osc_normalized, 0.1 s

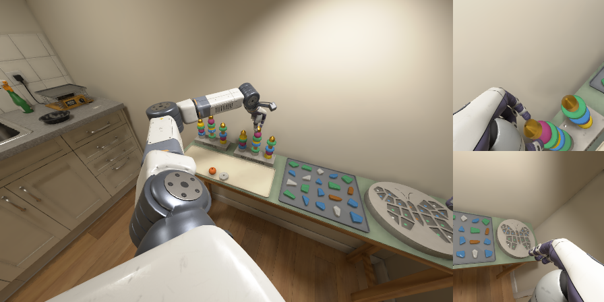R 477 30 424, 0 0 -100, 100 0 0, 96, tips 15 -12 123, 21 106 124, 4 106 125, -13 107 122, -28 104 102. L 539 594 203, 0 0 -100, -91 -41 0, 20, tips 18 -25 124, 14 -75 125, 7 -44 65, -10 -42 57, -22 -42 51. Base. Head 63 40. Camera 89 75 608, 35 68 -64, 89 -46 0

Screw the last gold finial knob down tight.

[0.000, 0.000, 0.000, 0.000, 0.000, 0.000, -1.00, 0.000, 0.000, 0.000, 0.000, 0.000, 0.000, 0.000, 0.000, 0.000, 0.000, 0.000, 0.000, 0.000, 0.000, 0.000, 0.000, 0.000, 0.000, 0.000, 0.000, 0.000, 0.38, 0.000, 0.000, 0.000, 0.000, 0.031, 0.000, -0.006, 0.003, 0.009, 0.001, -0.001, -0.006, -0.007, 0.002, -0.005, 0.000, 0.000, 0.000, 0.000, 0.000]
